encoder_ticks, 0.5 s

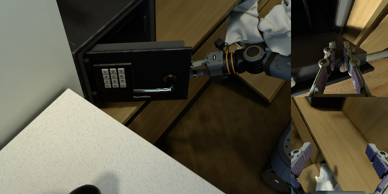R joints -2 45 87 110 -51 80, 559 -304 737, 64 68 -36, 77 -52 36, 106. L joints -5 -1 79 -79 -31 -1, 561 321 585, 80 50 -34, -27 -20 -94, 15. Torso joints 554. Camera 162 944 1502, 38 -44 -82, -79 -62 -4
2029,2557,3038,3302,1471,2958,106,1994,2033,2948,1147,1697,2040,15,554

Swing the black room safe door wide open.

2031,2554,3037,3298,1470,2960,106,1935,2189,3078,1527,1445,1897,14,554
